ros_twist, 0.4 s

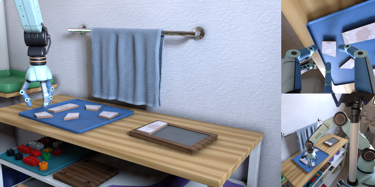R 269 415 57, 0 1 -100, 91 -42 -1, 63, tips 0 -39 146, 34 19 147, -34 20 146. Base. Camera -7 -793 369, 50 84 -22, 86 -51 1

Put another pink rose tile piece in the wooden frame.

twist: {linear: {x: 0.004, y: -0.001, z: -0.066}, angular: {x: -0.02, y: 0.00, z: -0.02}}
gripper: {position: 0.063}
thumb: {thumb_x: 0.000, thumb_y: 0.000, thumb_z: 0.000}
index: {index_x: 0.000, index_y: 0.000, index_z: 0.000}
middle: {middle_x: 0.000, middle_y: 0.000, middle_z: 0.000}
cmd_vel: {linear: {x: 0.000, y: 0.000}, angular: {z: 0.000}}
